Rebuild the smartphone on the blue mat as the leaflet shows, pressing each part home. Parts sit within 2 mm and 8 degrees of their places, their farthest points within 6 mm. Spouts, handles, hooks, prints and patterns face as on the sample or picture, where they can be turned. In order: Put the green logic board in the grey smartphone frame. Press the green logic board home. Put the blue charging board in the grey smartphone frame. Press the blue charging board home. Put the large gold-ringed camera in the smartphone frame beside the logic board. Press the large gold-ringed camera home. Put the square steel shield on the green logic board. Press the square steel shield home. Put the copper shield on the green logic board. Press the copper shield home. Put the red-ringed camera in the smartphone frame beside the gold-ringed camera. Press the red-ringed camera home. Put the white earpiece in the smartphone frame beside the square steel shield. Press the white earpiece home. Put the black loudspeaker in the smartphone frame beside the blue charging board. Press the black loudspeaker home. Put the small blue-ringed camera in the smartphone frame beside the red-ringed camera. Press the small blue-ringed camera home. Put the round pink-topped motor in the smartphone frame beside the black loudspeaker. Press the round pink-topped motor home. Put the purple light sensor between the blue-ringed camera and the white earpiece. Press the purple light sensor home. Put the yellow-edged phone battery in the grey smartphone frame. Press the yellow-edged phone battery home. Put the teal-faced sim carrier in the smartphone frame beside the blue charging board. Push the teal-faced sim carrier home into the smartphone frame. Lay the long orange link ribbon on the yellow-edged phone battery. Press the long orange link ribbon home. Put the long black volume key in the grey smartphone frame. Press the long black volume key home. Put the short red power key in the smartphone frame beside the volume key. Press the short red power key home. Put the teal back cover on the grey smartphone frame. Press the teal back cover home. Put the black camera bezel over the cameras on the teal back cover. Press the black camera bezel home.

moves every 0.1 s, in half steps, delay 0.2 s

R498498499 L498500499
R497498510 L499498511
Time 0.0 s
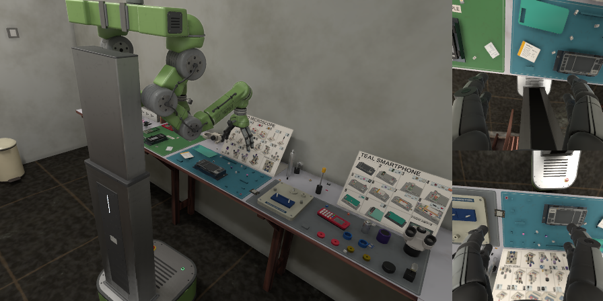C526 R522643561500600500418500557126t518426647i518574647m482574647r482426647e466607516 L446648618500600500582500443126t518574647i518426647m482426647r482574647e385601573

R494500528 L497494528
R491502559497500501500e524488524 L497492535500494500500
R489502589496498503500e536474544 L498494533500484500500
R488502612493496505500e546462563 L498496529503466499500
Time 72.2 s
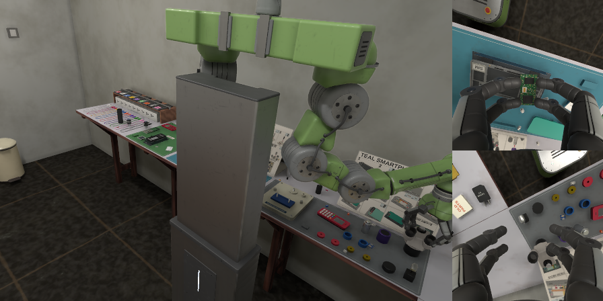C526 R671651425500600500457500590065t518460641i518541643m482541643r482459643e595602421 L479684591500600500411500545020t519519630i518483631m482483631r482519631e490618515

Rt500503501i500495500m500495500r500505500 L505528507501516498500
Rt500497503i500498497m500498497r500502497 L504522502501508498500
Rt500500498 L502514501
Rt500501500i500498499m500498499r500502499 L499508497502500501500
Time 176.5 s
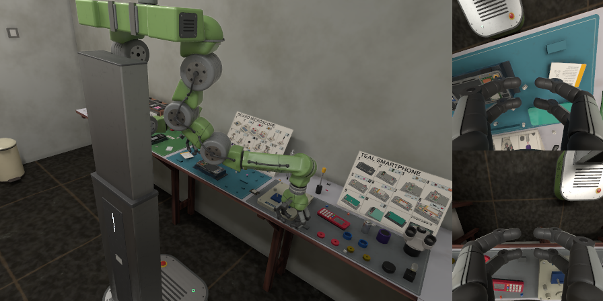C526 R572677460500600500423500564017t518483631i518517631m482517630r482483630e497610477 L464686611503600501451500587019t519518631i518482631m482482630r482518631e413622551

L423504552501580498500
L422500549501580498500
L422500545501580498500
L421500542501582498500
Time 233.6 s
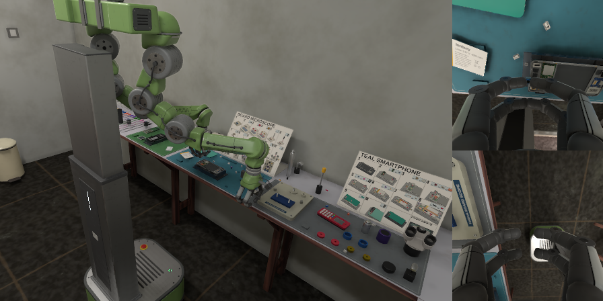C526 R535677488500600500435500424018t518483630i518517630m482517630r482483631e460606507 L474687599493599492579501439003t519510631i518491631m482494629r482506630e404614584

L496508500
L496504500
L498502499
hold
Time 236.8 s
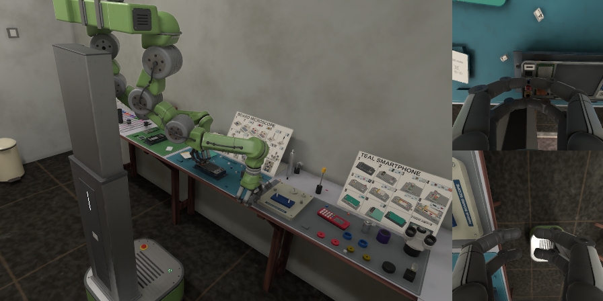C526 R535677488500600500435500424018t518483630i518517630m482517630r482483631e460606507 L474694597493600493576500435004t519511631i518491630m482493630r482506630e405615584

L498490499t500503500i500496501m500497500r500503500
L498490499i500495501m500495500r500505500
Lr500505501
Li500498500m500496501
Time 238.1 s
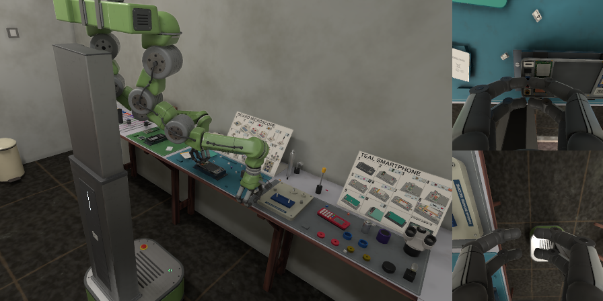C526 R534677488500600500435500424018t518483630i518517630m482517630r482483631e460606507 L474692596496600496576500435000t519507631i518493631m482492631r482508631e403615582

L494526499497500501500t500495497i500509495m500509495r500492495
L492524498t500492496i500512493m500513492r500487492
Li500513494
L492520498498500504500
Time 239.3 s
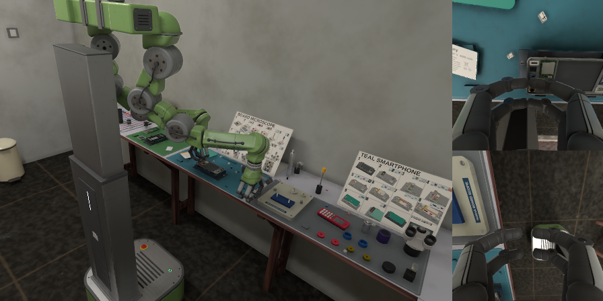C526 R536673494500600500433500426013t518485630i518515630m482515630r482485630e459606508 L471689599496600495577500436002t519510630i518492629m482492629r482508629e399616583

R514516632505568503500 L409480590502480501500
R516522633505576503500m500501501 L408482592504478502500
R515526630506580501500t500499500i500501500 L408484592504476500500
R514528627507582499500 L407484591504474500500
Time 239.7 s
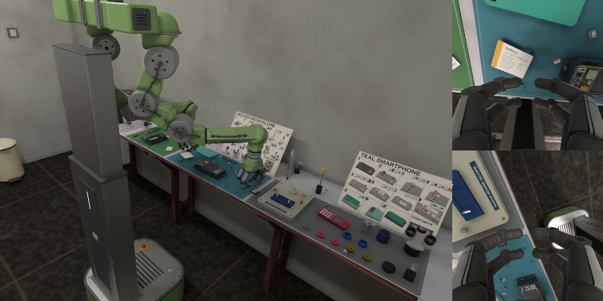C526 R538674519499600502411500455012t518486631i518514631m482515630r482486630e462608512 L453684617498600495583499445018t519517631i518483631m482483631r482517631e387617584

R513528629507584499500 L407486591503472499500
R513528629505582498500 L407486591503472499500
R513530629506576497500 L407488591504474502500
R512530626506568497500 L407488591504474502500
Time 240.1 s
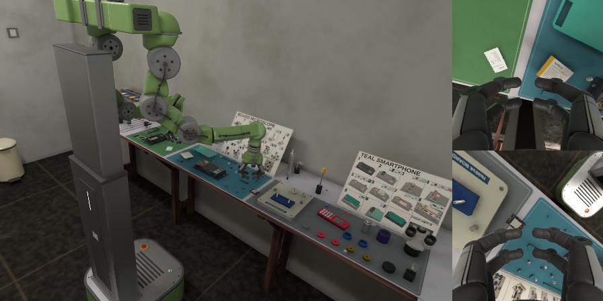C526 R541680546500600505401500511014t518485631i518515631m482515631r482485630e468612518 L435681635499600496592499461018t519517631i518483631m482483631r482517631e379617584

R511528612505554498500 L408488592504474502500
R509528593504540497500 L408488592504476500500
R507526567504524497500 L409490590504480502500
R505524546 L412490585504482502500
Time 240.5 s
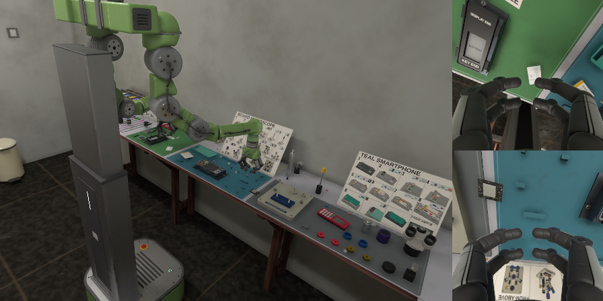C526 R543686572504600507417500555014t518485631i518515631m482515631r482485630e475612528 L416679654500600497598499478018t519517631i518483631m482483631r482517631e377616589

R502518522503504499500 L423490572504486502500
R501512507 L437492559504490502500
R499508497 L453494545
L467494532502498501500
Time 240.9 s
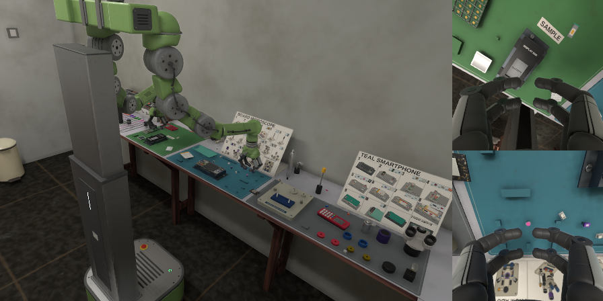C526 R545691583506600507423500564014t518485631i518515631m482515631r482485630e479611535 L399677671501600499600499491018t519517631i518483631m482483631r482517631e376614598

R499502497 L482496517502498501500
R501500498
hold
R499500497 L499498497
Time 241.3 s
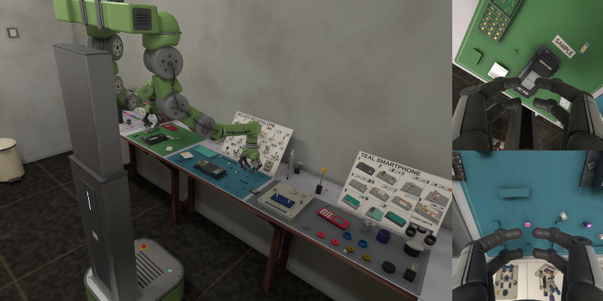C526 R545693583506600508424500565014t518485631i518515631m482515631r482485630e479611535 L392676678500600500600500494018t519517631i518483631m482483631r482517631e376613603

hold
hold
hold
hold
hold
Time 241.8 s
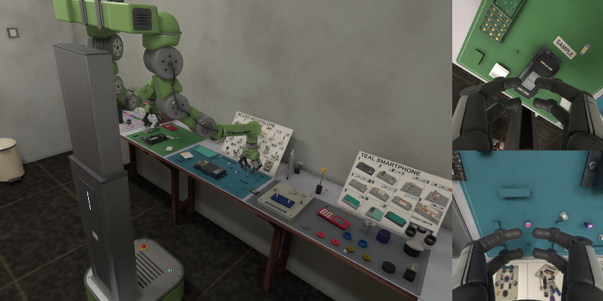C526 R545693582506600508424500564014t518485631i518515631m482515631r482485630e479611535 L392676679500600500600500494018t519517631i518483631m482483631r482517631e376613603

L502500496
R499496497
hold
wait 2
R499508502
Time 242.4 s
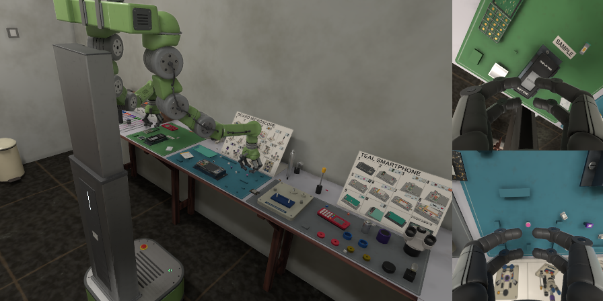C526 R545693582506600508424500564014t518485631i518515631m482515631r482485630e479611535 L392677678500600500600500494018t519517631i518483631m482483631r482517631e376613603

R499518502
R499524502
R499524502499500497500
R500520500
R496514498500500500500
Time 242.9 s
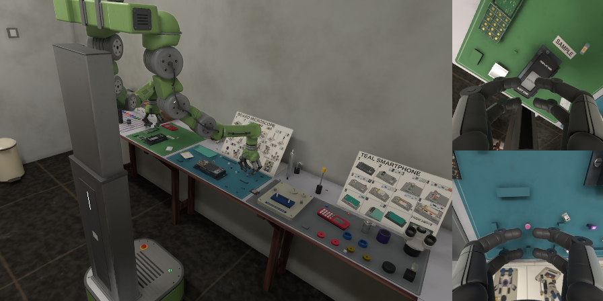C526 R545696583506600508424500564014t518485631i518515631m482515631r482485630e480611536 L392677678500600500600500494018t519517631i518483631m482483631r482517631e376613603

R499504497
hold
hold
hold
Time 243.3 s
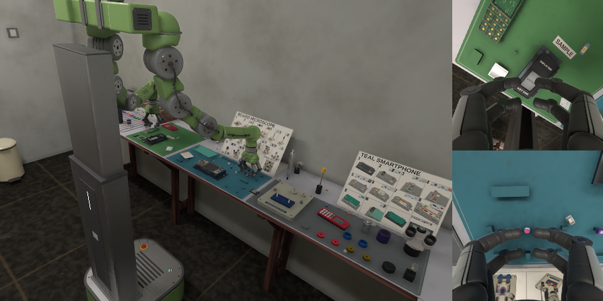C526 R545699583507600507423500564014t518485631i518515631m482515631r482485630e481611536 L392677678500600500600500494018t519517631i518483631m482483631r482517631e376613603

Rt500505500i500495500m500495500r500505500
hold
Rt500505500i500495500m500495500
Rt500504500i500495500m500495500r500505500
Rt500504500i500495500m500495500r500505500
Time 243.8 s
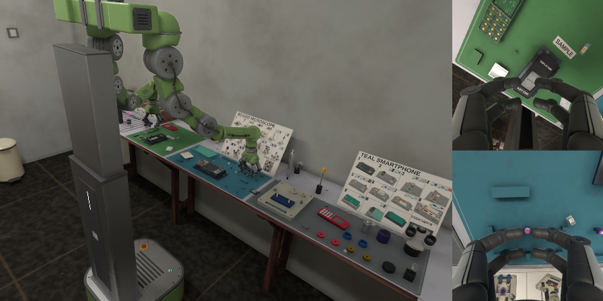C526 R545699583507600507424500564008t518488631i518512631m482512631r482488631e481612536 L392677678500600500600500494018t519517631i518483631m482483631r482517631e376613603

Rt500499500i500500499m500495500r500505500
Rt500500498i500497498m500499499r500501499
Rt500503497i500494496m500497497r500503497
Rt500505497i500492496m500494496r500506496
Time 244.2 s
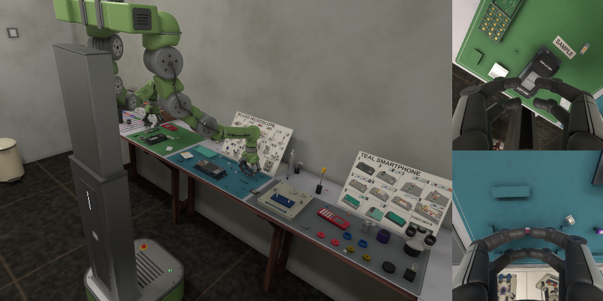C526 R545699583507600507424500564004t518490632i518510632m482507631r482493631e481611536 L392677678500600500600500494018t519517631i518483631m482483631r482517631e376613603

Rt500506496i500491495m500493495r500507495
Rr500506496
Ri500490495r500506497
Rt500506497
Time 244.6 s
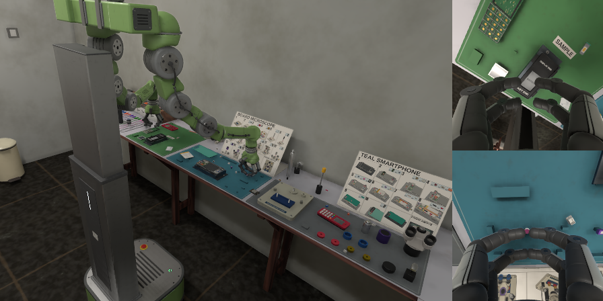C526 R545699583506600507424500564004t518490631i518510631m482506629r482494629e481611536 L392677678500600500600500494018t519517631i518483631m482483631r482517631e376613603

hold
hold
R498496499i500491495m500494497r500505497
R498492499i500492496m500495498r500505498
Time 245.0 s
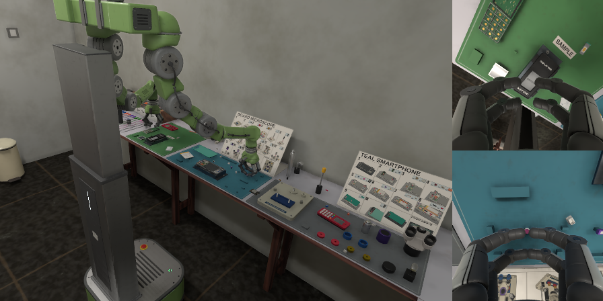C526 R545699583507600507424500564004t518490631i518510631m482506629r482494629e481611536 L392677678500600500600500494018t519517631i518483631m482483631r482517631e376613603

R496484498t500505497r500504498
R492478498i500493496m500496498
R484472500
R471470503
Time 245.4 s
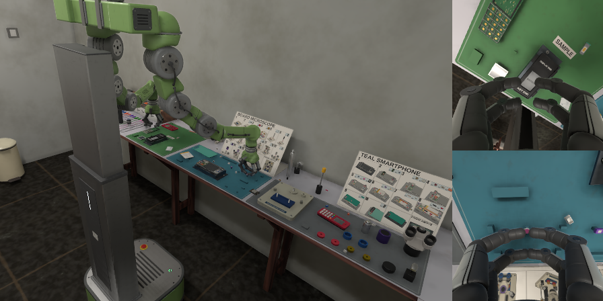C526 R544698583506600507424500564004t518490631i518510632m482506630r482494629e480612536 L392677678500600500600500494018t519517631i518483631m482483631r482517631e376613603

R447466506
R422466506r500503498
R398472509
R383480511
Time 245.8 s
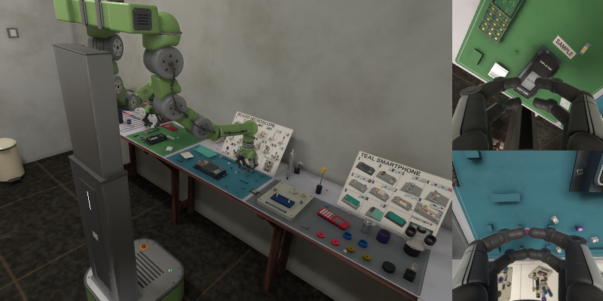C526 R539692584507599507424500564004t518490631i518510632m482506630r482494629e474613533 L392677678500600500600500494018t519517631i518483631m482483631r482517631e376613603

R388492511
R407502509
R433516507
R459522505
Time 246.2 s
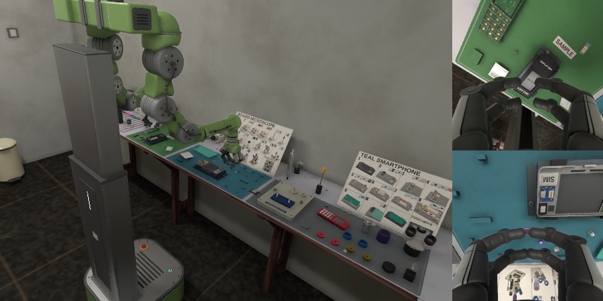C526 R517687586507599507424501565004t518490631i518510632m482506630r482493629e459617526 L392677678500600500600500494018t519517631i518483631m482483631r482517631e376613603

R479522500
R494514499
R499508497
R499504497
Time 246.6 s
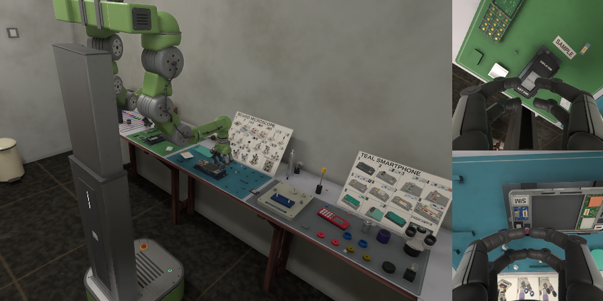C526 R507691587507600507424501565004t518490631i518510632m482506630r482493629e455619523 L392677678500600500600500494018t519517631i518483631m482483631r482517631e376613603

R499502497
hold
hold
hold
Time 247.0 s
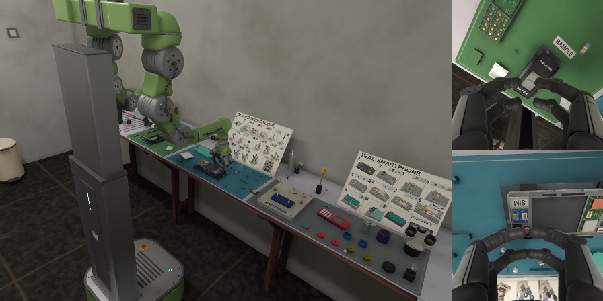C526 R507692587507600507424500564004t518490631i518510632m482506630r482493629e455619523 L392677678500600500600500494018t519517631i518483631m482483631r482517631e376613603

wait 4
R500502500
R502504501
R501506498
R499508497
R499506497
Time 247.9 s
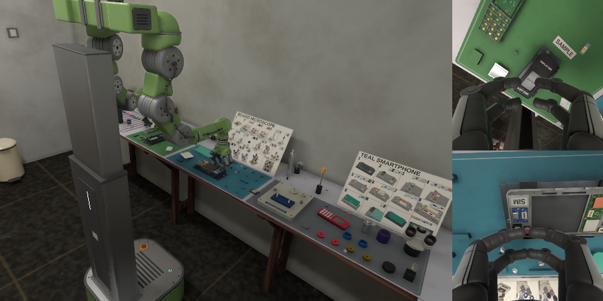C526 R507693588507600507424500564004t518490631i518510632m482506630r482493629e455619524 L392677678500600500600500494018t519517631i518483631m482483631r482517631e376613603

hold
Rt500504498m500497498
hold
hold
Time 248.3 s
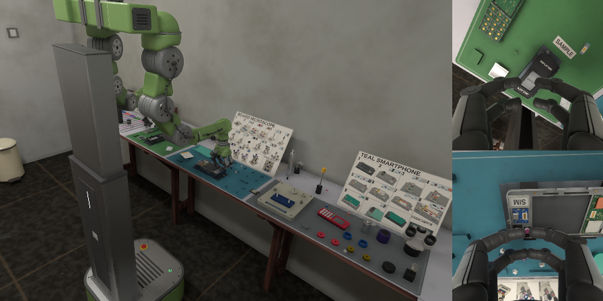C526 R507694587507600507424500564004t518490631i518510632m482506630r482493629e455619524 L392677678500600500600500494018t519517631i518483631m482483631r482517631e376613603

R498504499t500502499i500496498m500498499r500502499
Rt500500501i500499500m500499500r500500501
Rt500499500i500501500m500501500r500499500
R499500497t500498501i500502500m500502500r500498500
R499498497t500497500i500503499m500503499r500498499
R499496497t500496501i500504500m500503500r500497500
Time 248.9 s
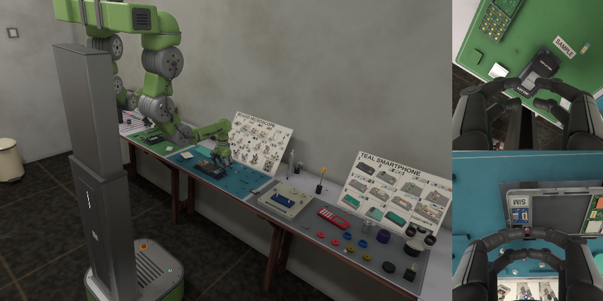C526 R507694587507600507424500564004t518490630i518510632m482506630r482493630e455619524 L392677678500600500600500494018t519517631i518483631m482483631r482517631e376613603

Rt500494501i500504500m500503500r500496500
R499496497t500497500m500504500r500496500
Rt500499500m500504501
Rt500501500i500500499r500498501
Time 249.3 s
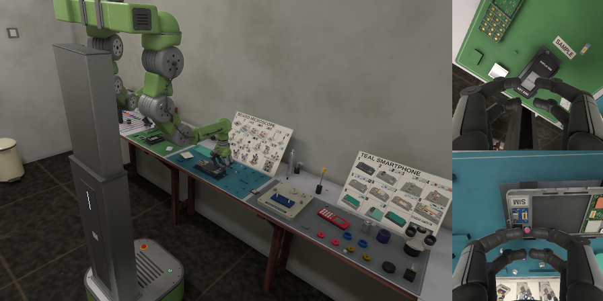C526 R507694587507600507424500564012t518486631i518514632m482510630r482490630e455619524 L392677678500600500600500494018t519517631i518483631m482483631r482517631e376613603

Rm500502501
R500502500t500501500r500499501
R500504500m500501500
R499504497r500499500
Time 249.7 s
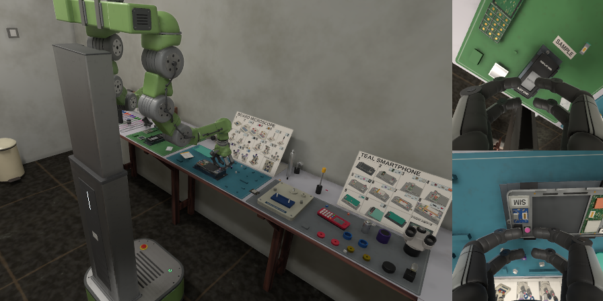C526 R507693587507600507424500564014t518485631i518515631m482513630r482487630e455619523 L392677678500600500600500494018t519517631i518483631m482483631r482517631e376613603

hold
R499502497
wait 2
Rt500504501i500495500m500495500r500505500
hold
Rt500504501i500495500m500495500r500505500
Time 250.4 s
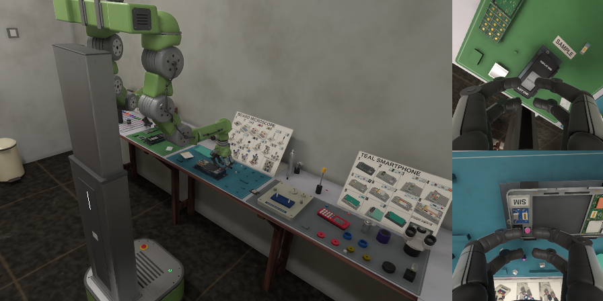C526 R508694587507600507424500564013t518486630i518515631m482514631r482486630e455619524 L392677678500600500600500494018t519517631i518483631m482483631r482517631e376613603

Rt500503501i500495500m500495500r500505500
Rt500503501i500499500m500495500r500505500
Rt500498500m500495500r500505500
Rt500500499i500496497m500498498r500502498
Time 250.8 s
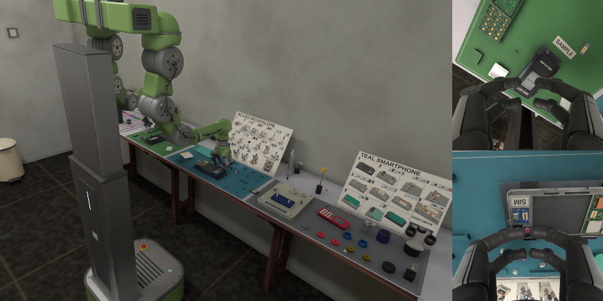C526 R508694587507600507424500564004t518490630i518510631m482509631r482491631e455619524 L392677678500600500600500494018t519517631i518483631m482483631r482517631e376613603

Rt500502498i500493496m500496496r500503496
Rt500502499i500494497
Rt500503499i500495498r500504498
Rm500496498
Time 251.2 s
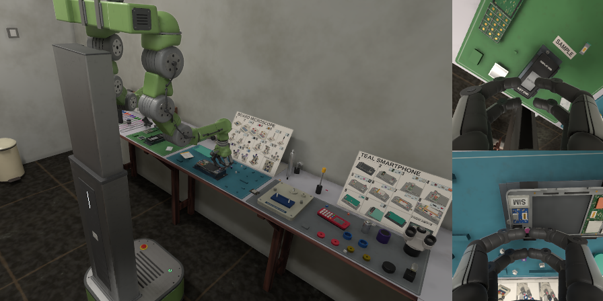C526 R507694587506600507424500564002t518490629i518508630m482506630r482493630e455619524 L392677678500600500600500494018t519517631i518483631m482483631r482517631e376613603

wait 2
R498498499i500498499r500504498
hold
Rt500502500r500505498
R497498496t500501500i500500501m500498499r500502499
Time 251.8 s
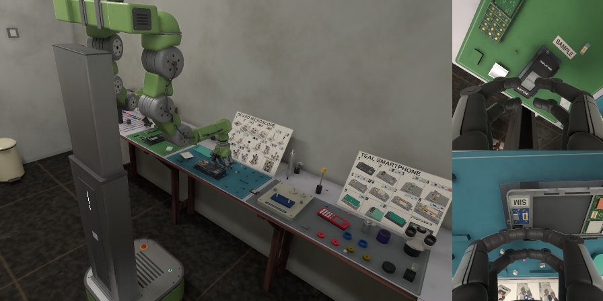C526 R507694587506600507423500564000t518492629i518505628m482506629r482494630e455619524 L392677678500600500600500494018t519517631i518483631m482483631r482517631e376613603

R497500496
Rt500501500i500499500
hold
Rm500498499
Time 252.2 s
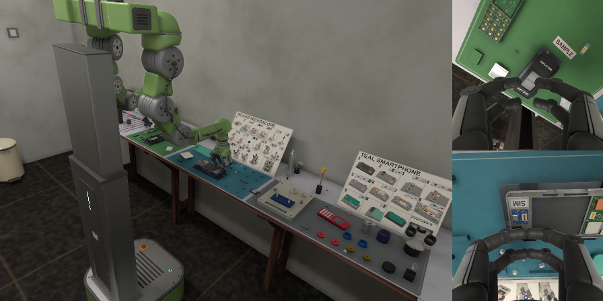C526 R507694587507600507424500564000t518492629i518506629m482506630r482494630e455619523 L392677678500600500600500494018t519517631i518483631m482483631r482517631e376613603

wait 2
R499502497i500500499m500499499r500501499
Rt500498500i500503500m500503500r500497500
Rt500495501i500507501m500507501r500493501
R499500497t500494502i500508502m500508501r500492501
R501496498t500493502i500506501e502492501
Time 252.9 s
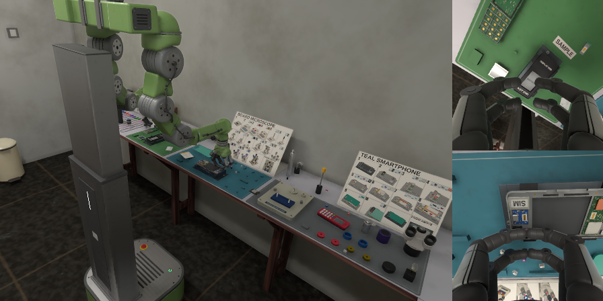C526 R507694587507600507424500564000t518492629i518506629m482507630r482493630e455619523 L392677678500600500600500494018t519517631i518483631m482483631r482517631e376613603

R501494498t500494502m500503500r500497500
Rt500495502
R501496498t500498501
Rt500501500
